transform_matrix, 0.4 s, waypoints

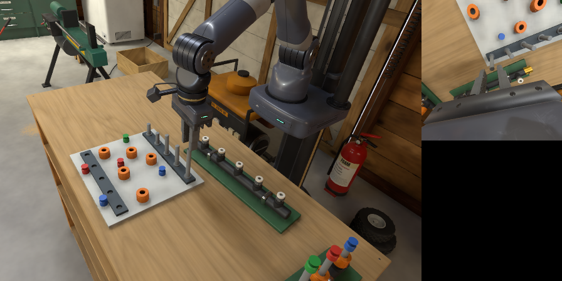R 594 127 140, -1 0 -100, -9 -100 0, 26. Base. Camera 928 588 577, -53 -60 -60, -79 60 10
matrix: 0.996 -0.085 -0.011 0.594 -0.085 -0.996 -0.001 0.127 -0.011 0.002 -1.000 0.140; gripper: 0.026
base: 0.000 0.000 0.000

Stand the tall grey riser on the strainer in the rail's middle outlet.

matrix: 0.996 -0.086 -0.011 0.592 -0.086 -0.996 -0.001 0.127 -0.011 0.002 -1.000 0.102
